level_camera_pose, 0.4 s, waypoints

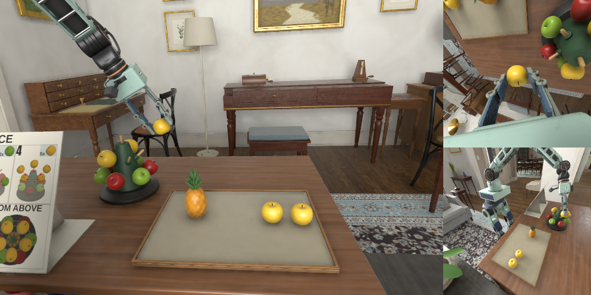R -202 196 822, 43 86 28, -89 45 1, 49. Base. Camera 417, -2 33 94, 100 5 0
R450549455543586528411545501049 B500500500

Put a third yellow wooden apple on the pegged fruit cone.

R413548463549584523423554467043
